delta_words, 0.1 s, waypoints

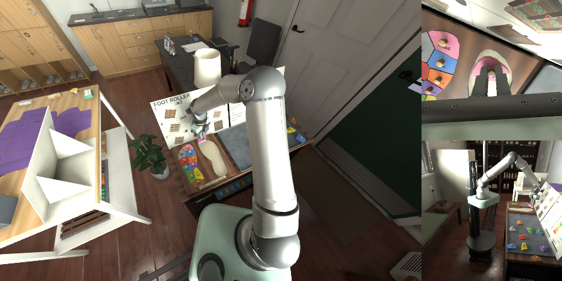R -54 653 505, 0 100 0, 60 0 80, 11. Base. Head 10 54. Camera 734, 0 81 59, 100 0 0

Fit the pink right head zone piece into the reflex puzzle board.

R down 20 cw 1 close 11 B500500500 E497500
